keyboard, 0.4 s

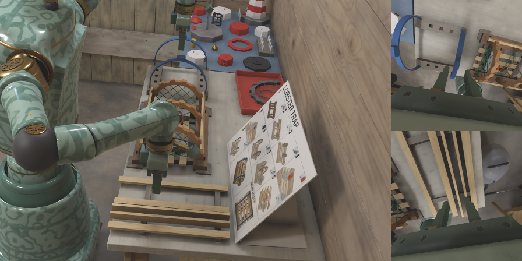R -21 829 863, 0 100 0, -3 0 -100, 36. L 20 739 1483, 0 100 0, -3 0 -100, 36. Base. Camera 956, 6 60 80, 100 -9 0

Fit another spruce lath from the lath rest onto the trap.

R> f54 w1 x24
